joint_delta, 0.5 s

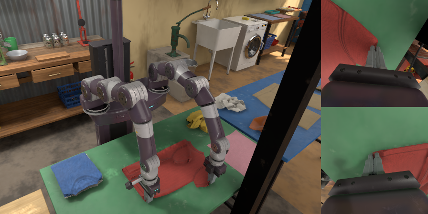R joints -4 68 -8 103 0 15 -86, 478 -158 815, 2 0 -100, -100 0 -2, 5. L joints -4 65 18 57 0 38 -86, 569 149 820, 2 0 -100, 100 0 2, 4. Torso joints 759. Base. Camera 981 -538 1709, -65 53 -55, 60 80 6

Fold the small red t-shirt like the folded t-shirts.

R500436528600547381458502 L497302589691502382497501 B500500500
